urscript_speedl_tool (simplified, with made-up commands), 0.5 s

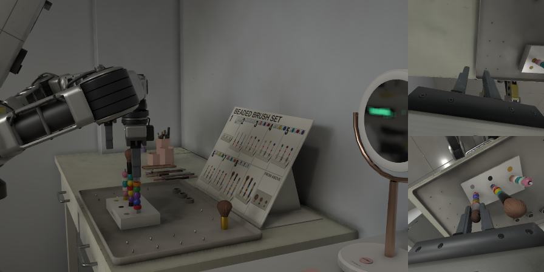R -169 255 1051, 0 100 0, -20 0 98, 17. L -301 240 1355, 0 100 0, 24 0 -97, 30. Base. Camera 1147, 0 16 99, 100 0 0

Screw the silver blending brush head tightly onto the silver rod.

right: speedl(in_tool([0.000, 0.000, 0.000, 0.00, 0.01, 1.96]), a=5)
right: rq_move(254)
left: speedl(in_tool([0.000, 0.000, 0.000, 0.00, 0.00, 0.00]), a=5)
left: rq_move(186)
set_base([0.000, 0.000, 0.000])
